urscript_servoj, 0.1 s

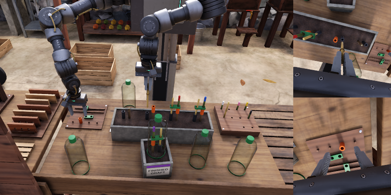R joints 79 46 -122 86 -50 -5 -54, 486 -411 862, 0 0 -100, 6 -100 0, 62. L joints 103 -8 -112 84 -67 15 7, 496 -41 1078, 0 -1 -100, 7 -100 1, 7. Torso joints 881. Base. Camera 1316 35 1689, -77 -8 -63, -11 99 2
servoj([1.3848, 0.8085, -2.1269, 1.4977, -0.8746, -0.0794, -0.9370]) # right
rq_move(111) # right
servoj([1.7976, -0.1393, -1.9526, 1.4679, -1.1727, 0.2689, 0.1154]) # left
rq_move(239) # left
set_torso([0.881])
set_base([0.000, 0.000, 0.0000])

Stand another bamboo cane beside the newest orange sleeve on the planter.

servoj([1.3841, 0.8083, -2.1271, 1.4962, -0.8740, -0.0782, -0.9382]) # right
rq_move(183) # right
servoj([1.7726, -0.1573, -1.9745, 1.4320, -1.1661, 0.2615, 0.0980]) # left
rq_move(245) # left
set_base([0.000, 0.000, 0.0001])
